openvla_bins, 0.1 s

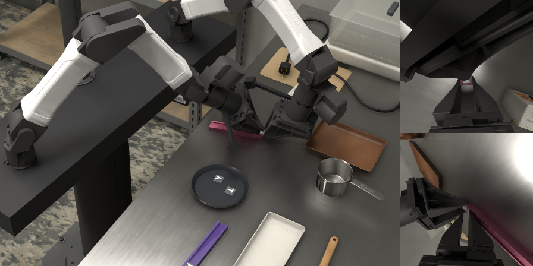R 145 -10 1649, 67 25 70, -73 39 56, 12. L 165 -1 1656, -27 66 70, 20 -67 71, 25. Camera 1150, 3 -72 -69

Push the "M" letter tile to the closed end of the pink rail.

125 128 127 129 126 130 40 128 128 128 128 128 128 71
